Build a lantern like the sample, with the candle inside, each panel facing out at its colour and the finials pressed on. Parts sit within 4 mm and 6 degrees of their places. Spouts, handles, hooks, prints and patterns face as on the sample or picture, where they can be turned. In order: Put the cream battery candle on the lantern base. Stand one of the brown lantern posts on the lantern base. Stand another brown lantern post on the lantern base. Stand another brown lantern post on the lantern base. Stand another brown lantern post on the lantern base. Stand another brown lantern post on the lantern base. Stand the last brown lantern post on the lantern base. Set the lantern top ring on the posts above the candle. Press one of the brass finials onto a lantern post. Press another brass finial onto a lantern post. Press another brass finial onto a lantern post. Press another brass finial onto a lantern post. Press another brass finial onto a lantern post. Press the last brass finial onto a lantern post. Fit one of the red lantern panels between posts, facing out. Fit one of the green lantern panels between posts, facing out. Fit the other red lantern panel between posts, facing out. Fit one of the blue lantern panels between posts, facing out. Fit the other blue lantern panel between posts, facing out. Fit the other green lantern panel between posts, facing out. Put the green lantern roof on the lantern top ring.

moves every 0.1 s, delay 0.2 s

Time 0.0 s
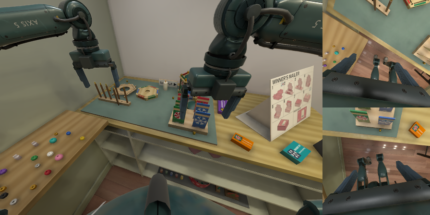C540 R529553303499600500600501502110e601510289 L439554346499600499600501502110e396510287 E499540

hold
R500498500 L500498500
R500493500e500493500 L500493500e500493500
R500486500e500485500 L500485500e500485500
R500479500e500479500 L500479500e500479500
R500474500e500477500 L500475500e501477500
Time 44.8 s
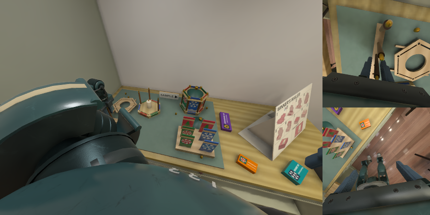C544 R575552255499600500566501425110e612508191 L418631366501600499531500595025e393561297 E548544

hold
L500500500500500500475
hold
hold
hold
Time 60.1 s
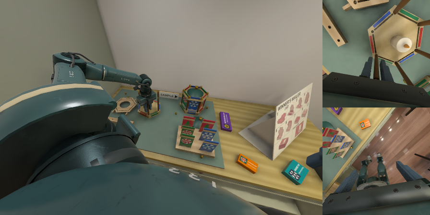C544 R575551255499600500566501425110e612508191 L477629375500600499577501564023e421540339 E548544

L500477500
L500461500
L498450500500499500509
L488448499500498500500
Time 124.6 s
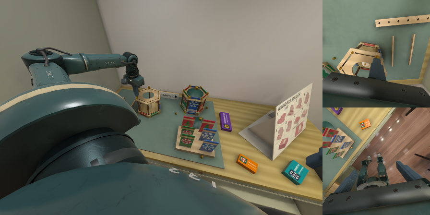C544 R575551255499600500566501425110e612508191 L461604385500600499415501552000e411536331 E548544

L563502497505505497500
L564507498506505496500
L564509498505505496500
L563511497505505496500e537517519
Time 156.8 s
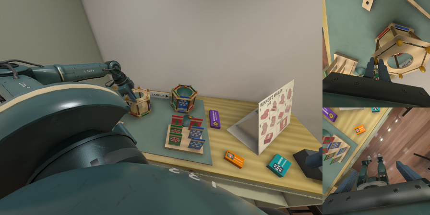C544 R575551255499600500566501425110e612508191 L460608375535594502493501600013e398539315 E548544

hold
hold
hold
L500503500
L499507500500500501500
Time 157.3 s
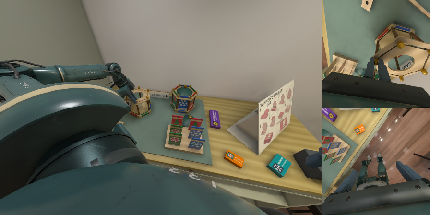C544 R575551255499600500566501425110e612508191 L460609375535594502493501600013e398539315 E548544

L499509499499500501500
L498512498498500502500
hold
hold
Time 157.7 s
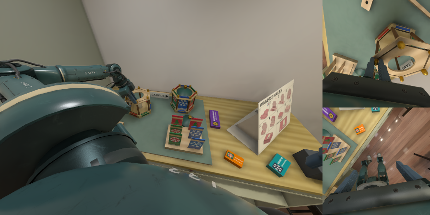C544 R575552255499600501566501425110e612509192 L460610375535594502493500600013e398539316 E548544

hold
L499505499499500501500
L500499500500500500500
hold
L501498500
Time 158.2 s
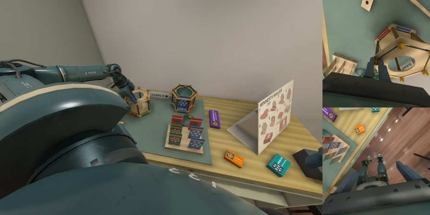C544 R575552255499600501566501425110e612509191 L460610375535594502493501600013e398539316 E548544

hold
L500499500
hold
L500500500500500500512
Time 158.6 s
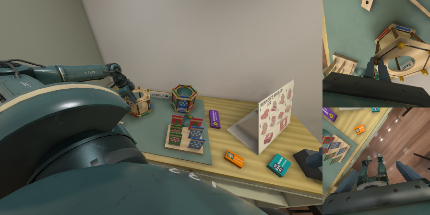C544 R575551255499600500566501425110e612508191 L460610375535594502493501600013e398538316 E548544

hold
hold
hold
hold
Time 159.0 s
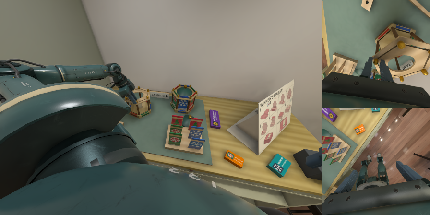C544 R575551255499600500566501425110e612508191 L460610375535594502493501600025e398538316 E548544

hold
L500496500
L500486500e497502497
L506477497e498503497
L521474491500502502500e501502504
L537478485500504505500
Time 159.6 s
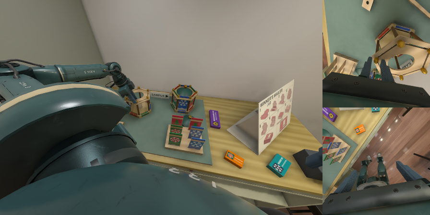C544 R575551255499600500566501425110e612509191 L460608374535594502493501600025e398539315 E548544

L547488480500506507500
L552497478499506509500
L553501478499507509500
L553502477500507509500
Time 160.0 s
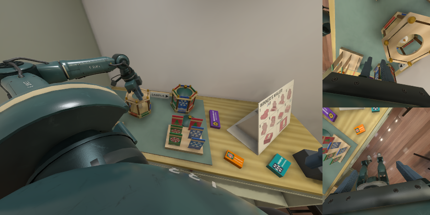C544 R575552255499600500566501425110e612509191 L473599369529596500498500600025e401539320 E548544

L553503477501507509500
L553503477500507509500
L552504477500507509500
L550508478501506508500e557502530
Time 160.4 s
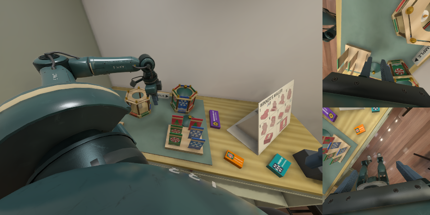C544 R575552255499600500566501425110e612509191 L495599359515599498508500600025e417540336 E548544

L546514480501505506500
L537518484501504504500
L521521491
L507518497
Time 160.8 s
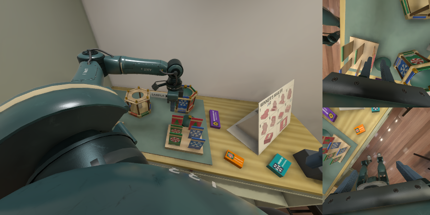C544 R575551255499600500566501425110e612508191 L516602350502600499517501598025e440541349 E548544

L501509500
hold
L500500500
hold
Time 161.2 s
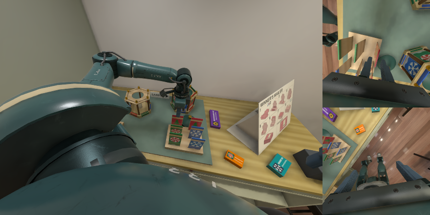C544 R575551255499600500566501425110e612508191 L521609348501600499519501598025e447543351 E548544

L499502500
L499508499500500501500
L499513498
L500513499500500501500
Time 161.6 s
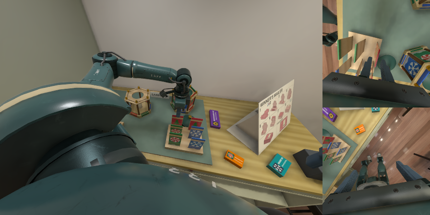C544 R575551255499600500566501425110e612508191 L521609348501600499519501598025e447543351 E548544

L500510499
hold
L500501500
L500500500501500500475
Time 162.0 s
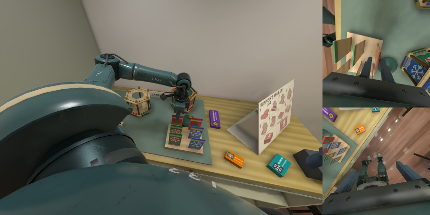C544 R575551255499600500566501425110e612508191 L521614348500600499519501598025e448545351 E548544

hold
L500500500500500500500
hold
hold
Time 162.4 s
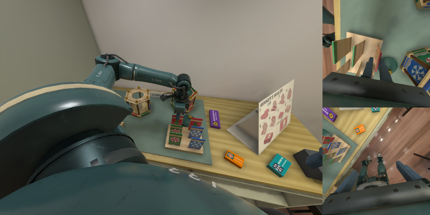C544 R575551255499600500566501425110e612508191 L521615348500600500519500598009e448545351 E548544

hold
hold
hold
L500487500
L499473501
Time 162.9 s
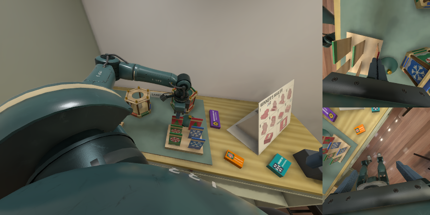C544 R575551255499600500566501425110e612508191 L521615348500600500519501598002e448545351 E548544

L494457503500501500500
L485448507500502500500
L472450513500504500500
L459459519500505501500
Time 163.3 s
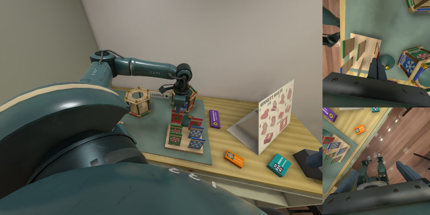C544 R575551255499600500566501425110e612508191 L519601349500600500520500598002e446542350 E548544

L451467523500506501500
L447472524500507500500
L445475525500507501500
L446476525500506501500
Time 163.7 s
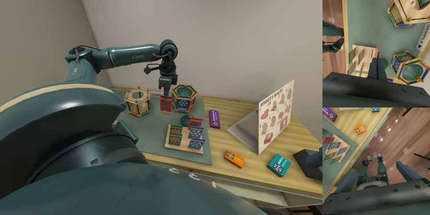C544 R575551255499600500566501425110e612508191 L502585357500600500528500596002e431538345 E548544

L446477525500506501500
L445477525500506501500
L445478525500507501500
L446481525500507500500
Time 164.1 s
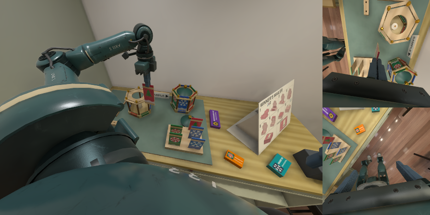C544 R575551255499600500566501425110e612508191 L479574367500600500537501593002e416538336 E548544

L448492524500505500500
L454505521500503501500
Re500499500 L470516514e491505490
L488520506501501501500
